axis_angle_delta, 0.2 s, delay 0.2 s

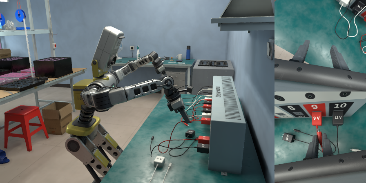R 572 -352 170, 49 4 -87, 7 -100 -1, 11. L 450 352 206, 54 11 -84, 20 -98 0, 54. Base. Camera 529 -1414 605, -17 95 -27, 98 17 -3

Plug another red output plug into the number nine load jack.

right position: 5.0 -6.0 0.6; rotation: -0.04 0.00 -1.00 11.9; gripper: 0.0
left position: 0.0 0.0 0.0
base: 0.0 0.0 0.0
